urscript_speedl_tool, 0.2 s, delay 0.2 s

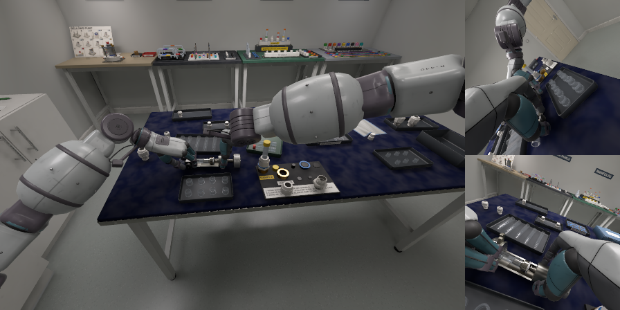R -36 468 530, -21 98 -1, -2 0 100, 25, tips 22 25 153, 22 85 154, 9 56 78. L -168 465 490, 27 93 26, -96 27 2, 12, tips 22 -35 153, 23 -81 154, 9 -54 91. Base. Head -1 40. Camera 505, 0 65 76, 100 0 0

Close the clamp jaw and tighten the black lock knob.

speedl(in_tool([0.000, 0.000, 0.000, 0.00, 0.00, 0.00]), a=5) # right
rq_move(234) # right
set_thumb([-0.005, 0.000, 0.000]) # right
set_index([0.000, 0.000, 0.000]) # right
set_middle([0.000, 0.000, 0.000]) # right
speedl(in_tool([-0.002, -0.002, -0.004, -0.17, -0.02, 0.04]), a=5) # left
rq_move(228) # left
set_thumb([0.000, 0.000, 0.000]) # left
set_index([0.000, 0.000, 0.000]) # left
set_middle([0.000, 0.000, 0.000]) # left
set_base([0.000, 0.000, 0.00])
set_head([0.00, 0.00])
